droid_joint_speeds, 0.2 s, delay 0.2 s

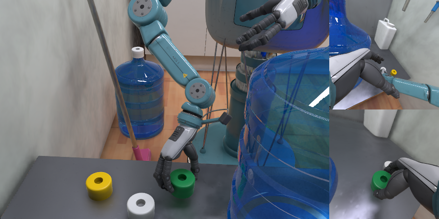R joints 50 23 -81 70 0 -60 128, 569 -161 59, 25 26 -93, 72 -70 0, 57, tips 15 12 124, 21 84 125, 4 84 125. L joints 32 14 -45 135 20 -77 89, 406 -66 398, -5 -85 -53, -99 -3 15, 96, tips 15 12 123, 21 -106 124, 4 -106 125. Torso joints 231. Camera 1106 -67 628, -81 -21 -55, -25 97 0

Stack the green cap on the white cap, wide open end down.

[0.15, -0.13, 0.20, -0.45, 0.18, -0.13, 0.09, 0.56, 0.000, 0.000, 0.000, 0.000, 0.000, 0.000, 0.000, 0.000, 0.000, 0.00, 0.00, 0.00, 0.01, -0.01, -0.01, 0.00, 0.00, 0.000, 0.000, 0.000, 0.000, 0.000, 0.000, 0.000, 0.000, 0.000, 0.000]
